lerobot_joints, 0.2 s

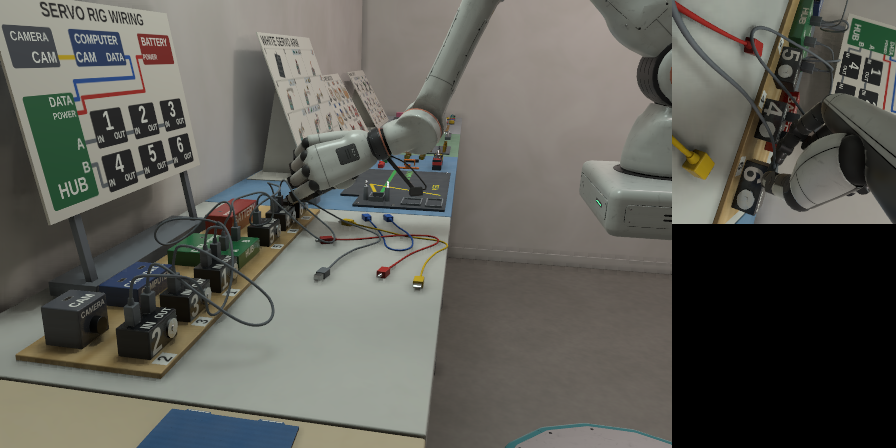R joints -2 38 119 7 -51 -55, 754 9 64, 72 -49 -50, 56 83 0, 0, tips 31 49 177, 31 82 176, 8 53 98, -14 52 85, -30 52 79. Torso joints 584. Base. Camera 407 1161 344, 22 -94 -28, -97 -23 1
{"j1.pos": -2.3, "j2.pos": 38.1, "j3.pos": 119.1, "j4.pos": 7.5, "j5.pos": -51.0, "j6.pos": -55.2, "grip.pos": 0, "thumb_x.pos": 31.1, "thumb_y.pos": 49.2, "thumb_z.pos": 176.7, "index_x.pos": 31.3, "index_y.pos": 82.0, "index_z.pos": 176.5, "middle_x.pos": 7.9, "middle_y.pos": 52.5, "middle_z.pos": 97.7, "ring_x.pos": -13.9, "ring_y.pos": 52.2, "ring_z.pos": 85.1, "little_x.pos": -30.0, "little_y.pos": 52.2, "little_z.pos": 79.4, "t1.pos": 584.1, "forward.pos": 0.0, "left.pos": 0.0, "turn_left.pos": 0.0}

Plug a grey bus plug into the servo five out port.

{"j1.pos": -2.1, "j2.pos": 38.7, "j3.pos": 118.9, "j4.pos": 7.1, "j5.pos": -51.3, "j6.pos": -54.6, "grip.pos": 0, "thumb_x.pos": 33.1, "thumb_y.pos": 57.2, "thumb_z.pos": 174.2, "index_x.pos": 30.6, "index_y.pos": 77.5, "index_z.pos": 175.1, "middle_x.pos": 7.9, "middle_y.pos": 52.6, "middle_z.pos": 97.7, "ring_x.pos": -14.0, "ring_y.pos": 51.5, "ring_z.pos": 85.7, "little_x.pos": -29.1, "little_y.pos": 52.3, "little_z.pos": 79.4, "t1.pos": 583.9, "forward.pos": 0.1, "left.pos": 0.0, "turn_left.pos": 0.0}
